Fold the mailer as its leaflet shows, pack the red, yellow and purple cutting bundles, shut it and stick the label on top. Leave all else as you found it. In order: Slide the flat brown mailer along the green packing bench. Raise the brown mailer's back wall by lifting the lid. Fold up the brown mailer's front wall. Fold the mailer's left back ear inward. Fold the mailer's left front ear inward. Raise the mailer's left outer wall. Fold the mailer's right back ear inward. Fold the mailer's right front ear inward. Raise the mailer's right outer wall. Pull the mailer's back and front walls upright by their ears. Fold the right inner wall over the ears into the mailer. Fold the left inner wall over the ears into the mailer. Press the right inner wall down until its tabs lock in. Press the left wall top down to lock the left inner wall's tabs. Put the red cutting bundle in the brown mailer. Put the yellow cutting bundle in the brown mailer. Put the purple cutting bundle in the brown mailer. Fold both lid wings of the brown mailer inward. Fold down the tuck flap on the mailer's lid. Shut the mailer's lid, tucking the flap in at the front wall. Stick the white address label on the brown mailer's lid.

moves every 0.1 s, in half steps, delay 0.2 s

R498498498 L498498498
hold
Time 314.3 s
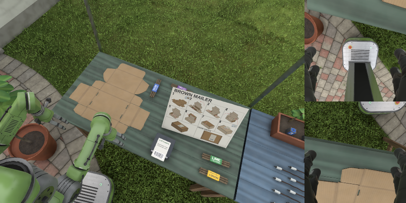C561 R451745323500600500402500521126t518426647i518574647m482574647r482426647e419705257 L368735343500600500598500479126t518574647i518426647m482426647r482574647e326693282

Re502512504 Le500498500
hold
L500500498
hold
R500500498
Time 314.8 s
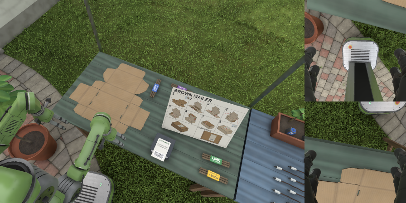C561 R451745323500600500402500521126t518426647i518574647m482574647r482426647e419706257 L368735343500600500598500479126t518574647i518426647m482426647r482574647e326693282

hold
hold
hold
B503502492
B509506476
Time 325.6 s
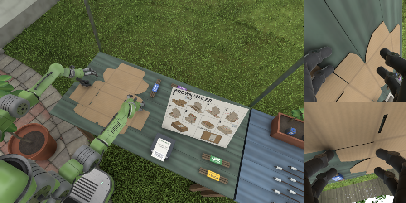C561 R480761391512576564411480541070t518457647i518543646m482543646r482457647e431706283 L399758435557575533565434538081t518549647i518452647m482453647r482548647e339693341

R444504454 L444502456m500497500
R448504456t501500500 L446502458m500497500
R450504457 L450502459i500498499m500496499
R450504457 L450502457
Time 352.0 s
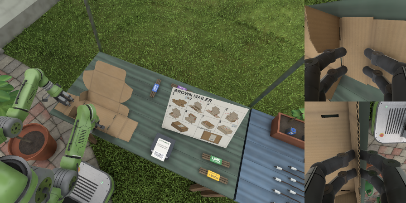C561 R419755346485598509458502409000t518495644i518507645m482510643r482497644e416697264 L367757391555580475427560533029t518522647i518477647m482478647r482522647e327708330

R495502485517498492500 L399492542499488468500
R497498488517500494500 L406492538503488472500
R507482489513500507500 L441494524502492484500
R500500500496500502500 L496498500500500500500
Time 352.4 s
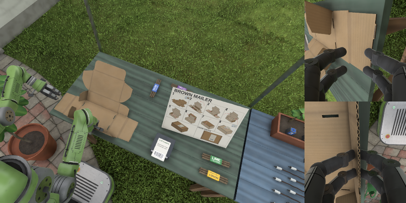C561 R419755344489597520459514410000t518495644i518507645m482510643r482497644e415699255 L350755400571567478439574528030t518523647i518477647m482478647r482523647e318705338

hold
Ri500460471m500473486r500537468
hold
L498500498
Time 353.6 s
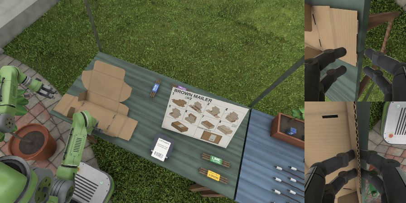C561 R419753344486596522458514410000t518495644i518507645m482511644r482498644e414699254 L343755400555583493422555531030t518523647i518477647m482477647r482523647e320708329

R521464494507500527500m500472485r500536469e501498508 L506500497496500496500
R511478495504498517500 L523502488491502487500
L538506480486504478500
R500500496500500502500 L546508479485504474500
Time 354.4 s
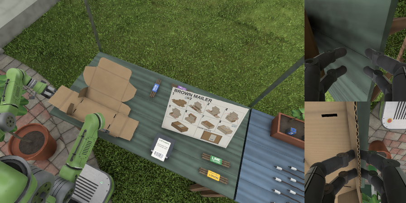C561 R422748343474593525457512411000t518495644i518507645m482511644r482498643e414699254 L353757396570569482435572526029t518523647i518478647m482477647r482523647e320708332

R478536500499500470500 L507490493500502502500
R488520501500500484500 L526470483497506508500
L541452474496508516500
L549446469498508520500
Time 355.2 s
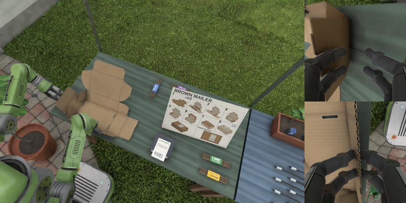C561 R418756344492597525459519411000t518495644i518507645m482511644r482498643e414702252 L366744389553582480424557531030t518523647i518477647m482477647r482523647e327703326

Ri500459469m500471484r500535470 L561476474513500533500t500501500i500499500m500499500r500501500
L561482474513500531500
L563490472513500530500
L565500471511500525500i500498501m500499500
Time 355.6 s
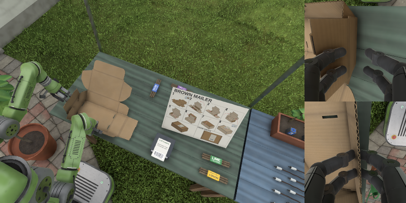C561 R418756344492597525459519411000t518495644i518507645m482511644r482498643e414702252 L378739384531594488412533535031t518524647i518477646m482477647r482523647e334701322

L561502474510500521500
L542488480508500519500m500498500e530494501
R500500502496500500500e500502502 L515466492508500515500i500497500m500498500e518482502
R501500506488500503500 L479440506511500509500
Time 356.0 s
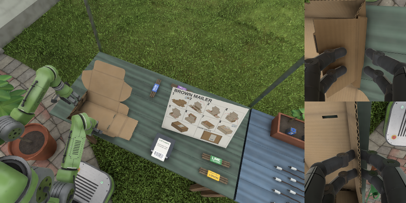C561 R418756344492597525459519411000t518495644i518507645m482511644r482498643e414702252 L390738380514599495408515536030t518524647i518478647m482477646r482524647e341700321

R503500510479500506500 L457426512510504503500m500499500
R505500513477500508500 L455438509508514497500
R503500510481500508500r500535472 L466462498505528492500t500499499i500499500m500501500r500499499
R502502504 L488488481503548492500i500501500
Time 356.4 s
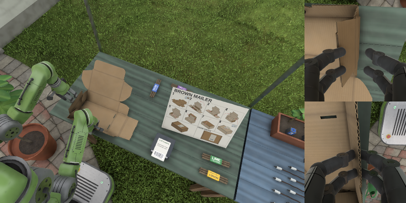C561 R419755345487598514458507409000t518495644i518507645m482511644r482498643e415700261 L384725381511599502409509541032t518524647i518475647m482476647r482524647e339693320

R500502500496500500500 L506506466503562492500
L512514461503566494500
L514514459505566494500i500501500m500501500r500499500
L514514459505566494500t500496499i500506498m500507498r500494498
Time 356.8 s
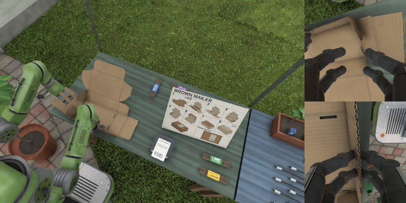C561 R419755346485598509458502409000t518495644i518507645m482511644r482498643e416699264 L384725376517599499434512574031t518523646i518476646m482476646r482523646e337696317

L514518459505566494500t501500500i500502500m500502500r500499500
L519526456505566494500t500501501i500500501m500499501r500502501
L525536452508564497500t500501501i500498501m500498501r500503501
L530546447512564497500
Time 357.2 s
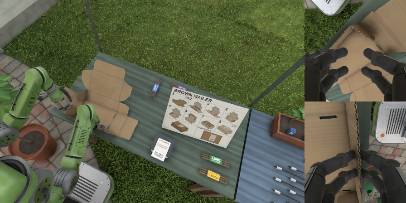C561 R419755346485598509458502409000t518495644i518507645m482511644r482498643e416699264 L387729367519598494477511597027t519522646i518479646m482479646r482521646e336700313

L534552445512564497500
L534554443514564499500
L529546451512556499500
L515526471506532499500
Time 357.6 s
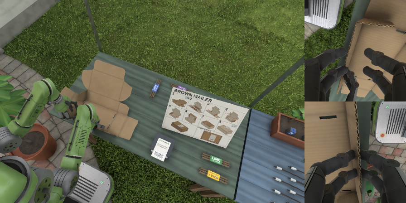C561 R419755346485598509458502409000t518495644i518507645m482511644r482498643e416699264 L394740356517598495524501597028t518522647i518478647m482478647r482522646e335711309

hold
hold
Rm500470483r500534473 L500522502t500498500i500502500m500502500r500499500
L501544506t500496499i500505499m500505499r500495499e494516495
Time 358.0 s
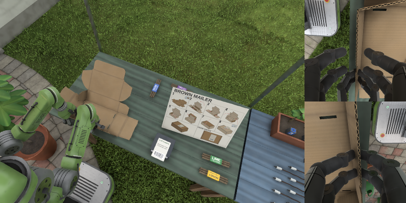C561 R419755346485598509458502409000t518495644i518507645m482511644r482498643e416699264 L397743352517598495538498593028t518522647i518478647m482478647r482522646e335713307

L503554508t500486495i500520493m500520493r500481493
L503550508t500496500i500504500m500504500r500497500
L502530504t500499502i500501502m500501502r500499502
Lt500501503i500498503m500494503r500502504
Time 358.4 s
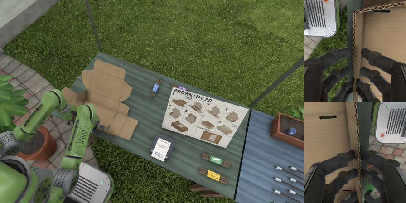C561 R419755346485598509458502409000t518495644i518507645m482511644r482498643e416699264 L397754354517598494537499593006t518512644i518490643m482490644r482511643e334717307

Lt500497501i500502501m500496501
Lt500495500i500505500r500496500
Lt500494500i500505500r500494500
Lt500495500i500505500
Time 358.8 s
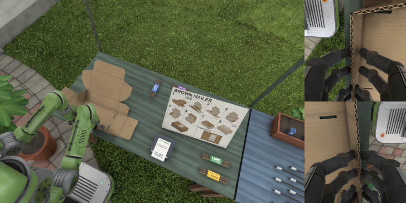C561 R419755346485598509458502409000t518495644i518507645m482511644r482498643e416699264 L397755354517598495537499593007t518512647i518488646m482484647r482513647e334718307

Li500505500r500495500
Lt500500499i500505500r500494500
Lt500487493i500517491m500518493r500483491
Ri500459468r500533474 Lt500475486i500532479m500533482r500469479
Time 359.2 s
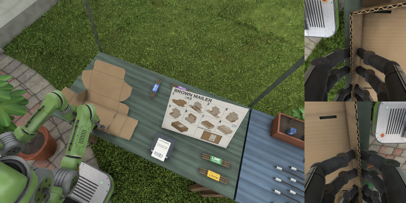C561 R419755346485598509458502409000t518495644i518507645m482511644r482498643e416699264 L397755354517598495537498593001t518509647i518492647m482483647r482508647e334718307

Lt500469480i500541467m500540473r500460468
Lm500534477r500462470
R500500496 L498500498t500472481r500463471
R500496496t500520487i500467478m500476488r500526482 L498502498
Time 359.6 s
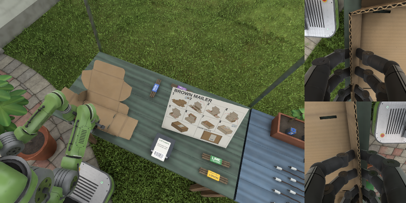C561 R419755346485598509458502409000t518495644i518507645m482511644r482498643e416699264 L397755354517598495537498593000t518505645i518493646m482492644r482505645e334718307

Rt500507496i500487494m500491497r500510495 L498502498
Rt500499500i500500501m500500501r500500499
Ri500501500m500501500r500499500
Rt500499500i500502500m500502500
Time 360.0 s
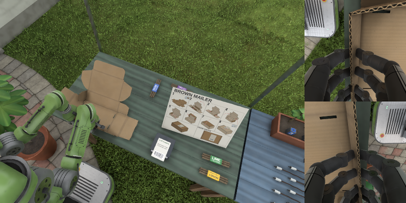C561 R419755346485598509458502409000t518493645i518509646m482512645r482496644e416699264 L398755354517598495537498593000t518505645i518493646m482492644r482504645e334718307

Rt500499499i500502499m500502499r500499499
Rt500494500i500506499m500506500r500493500
Rt500490501i500509500m500510501r500485502
Rt500491502m500508502
Rt500494501m500504501r500491502 Lt500473482i500541466r500464472
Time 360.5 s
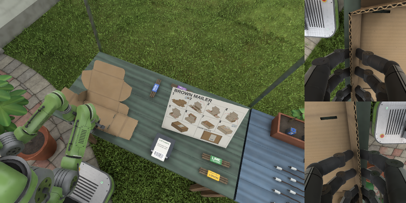C561 R420755346486599509458502409012t518487645i518514645m482518645r482490644e416699264 L398755354517598495537498593000t518505645i518493646m482492644r482504645e334718307

R498492498i500502501m500499501
R505456494500502502500m500497501
R517422492498506504500m500498500e503480506 Lt500473483i500540468
R545426495495522514500t500502500i500497499m500497499r500503499e512486521
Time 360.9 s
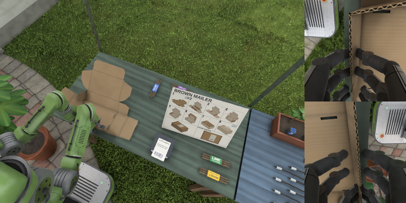C561 R420751345485598509458502409023t518481646i518519647m482521647r482481646e416698264 L398755354517598495537498593000t518505645i518493646m482492644r482505645e334718307

R570452501494538523500t500499500i500499499m500499499r500499500e523490533
R588476509491552529500t500503500i500494499m500494499r500505499e534492540 L493500507500502500500i500541466r500464473
R595486512491558533500t500499500i500501500m500501500r500499500e544490543 L486500515500504500500
R599492512491560533500t500503499i500496499m500496499r500504499 L482500518500506500500
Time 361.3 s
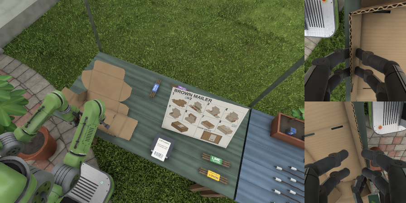C561 R433740346473596510437490423020t518481646i518517646m482518646r482482646e420695270 L397755355517598495538498593000t518505645i518493646m482492644r482504645e334718307

R597494512491560533500t500500501i500501501m500501501r500499501 L482500518500508500500
R589504513488560535500t500500501i500502501r500499501 L487502511
R579514518486558535500i500502501 L494506503
R570530521484558535500
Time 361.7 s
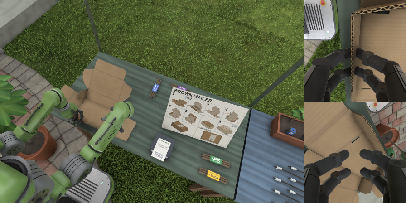C561 R453739349455587519416465458018t518482647i518516646m482517646r482483646e432691278 L394755358517598495542498591000t518506645i518494646m482492643r482504645e334718308

R564540527484558537500t500501500
R561546529484558537500
R559546530484556537500i500499500m500499500r500501500
R555544536489552533500
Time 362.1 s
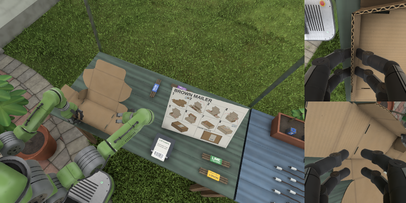C561 R467746355442575531421439499019t518483647i518517647m482518647r482482646e446690285 L394755358517598495542498591000t518505645i518494646m482492643r482504645e334718308

R551540548493548525500t500501500r500501500
R545534569502538516500m500499500
R539528591514528505500i500499500
R534524602518524498500r500501500 L498506500498500500500
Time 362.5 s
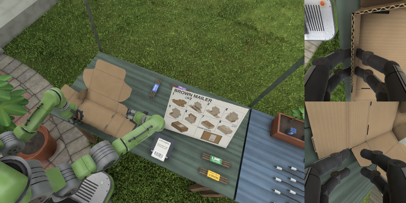C561 R479754366439564547440424526017t518484647i518516646m482517647r482483646e459690291 L394755358517598495542498591000t518506645i518494646m482492643r482504645e334718308

R530522598519522496500
R518514562513514495500e517502530
R503506524e501508510
Re494510499
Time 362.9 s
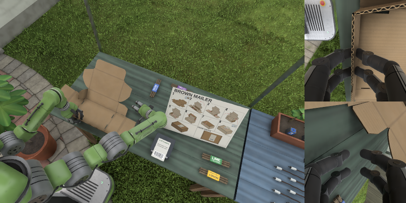C561 R486758384447557562445421526016t518484647i518516646m482516647r482484646e466689300 L394755358517598495542498591000t518505645i518494646m482492643r482504645e334718308

hold
L496506498
hold
R496500502500500500500
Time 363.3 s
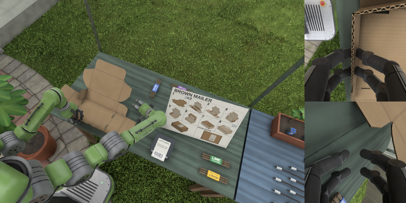C561 R486758384448558563444421526016t518484647i518516646m482516647r482484646e465690300 L394755358517598495542498591000t518506645i518494646m482492643r482504645e334718308

hold
hold
R496498500
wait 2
R467502511t500503499i500497499m500497499r500503499
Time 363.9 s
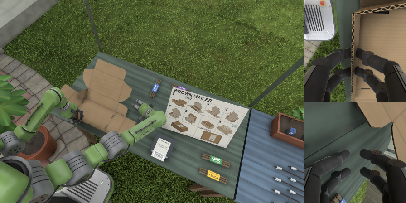C561 R486759385448558563444421526016t518484647i518516646m482516647r482484646e465690300 L394755358517598495542498591000t518506645i518494646m482492643r482504645e334718308

R438506516t500506498i500492497m500492497r500508497 Lt501474484i500541466r500465474
R432506493498500500500t500502499i500498499m500497499r500502499
R444500462496498498500t500499501i500502501m500501501r500498501e440542454
R450500439494494497500t500497501e444542444
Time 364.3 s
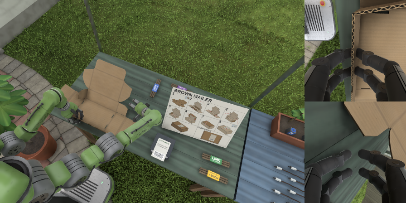C561 R476760386448558562444422526007t518488645i518511645m482511645r482489645e457695297 L394755358517598494542498591000t518506645i518494646m482492643r482504645e334718308

R451502429492492497500e449530448 Le500500500
R443508432486488495500i500501501
R440504443481486492500
R437500463477484488500
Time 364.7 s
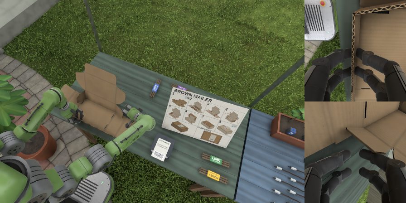C561 R466760372447564556440425528014t518485646i518515646m482514646r482485646e445702285 L394755358517598495542498591000t519506645i518494646m482492643r482504645e334718308

R438500477474484483500
R437498491474486479500
R438496500474488477500
R436496511477492473500
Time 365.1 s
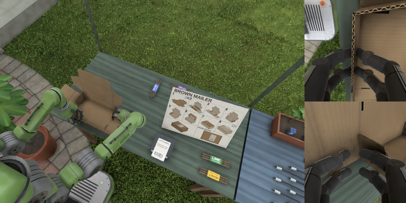C561 R453761366451579538428439534013t518485646i518514647m482514646r482485646e436702283 L394755358517598495542498591000t519506645i518494646m482492643r482504645e334718308

R439498524479496470500
R449506547481498470500 Lt500474484i500541465m500533477
R464512555485498474500t500499500i500501500m500503501r500499500
R497506506493498491500m500504501
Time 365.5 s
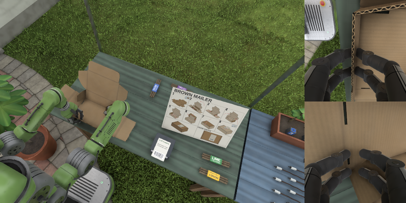C561 R442761371468592522417462539014t518485646i518515647m482513646r482485646e429700287 L394755358517598495542498591000t519506645i518494646m482492643r482505645e334718308

R532494441499498508500t500498500i500502500m500506501r500498500
R550488405500498518500m500503500
R553488399500496520500t500498500i500502500m500503500r500498500
R556490405502496520500m500501500
